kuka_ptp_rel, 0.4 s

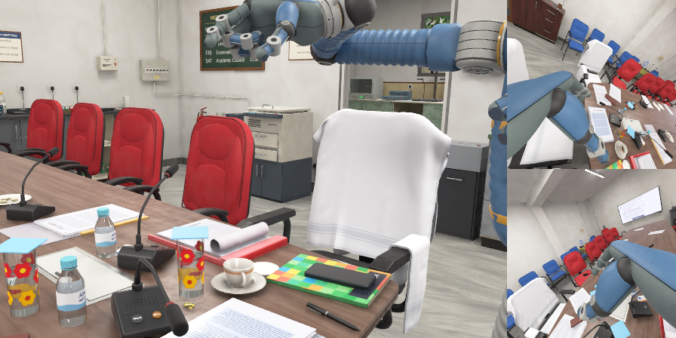R joints 105 86 87 135 26 84 -40, 665 -554 555, 85 8 -52, 22 -95 22, 69, tips 27 6 198, 27 132 200, 10 70 120, -18 64 107. L joints 126 41 51 114 71 12 -54, 674 -9 471, -7 -87 -49, -97 -5 23, 154, tips 26 17 196, 37 -167 199, 7 -168 200, -22 -169 194. Torso joints 331. Camera 1345 153 488, -71 -68 -19, -69 72 1

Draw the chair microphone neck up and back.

R: PTP_REL {A1 -3.09, A2 -8.89, A3 -4.70, A4 -6.33, A5 -3.40, A6 -2.13, A7 -7.48}
R: GRIP(50.4)
R: SET_thumb({thumb_x -0.7, thumb_y 11.7, thumb_z 0.0})
R: SET_index({index_x -0.2, index_y -1.8, index_z 0.0})
L: PTP_REL {A1 -0.01, A2 0.10, A3 0.11, A4 0.11, A5 -0.17, A6 0.14, A7 0.13}
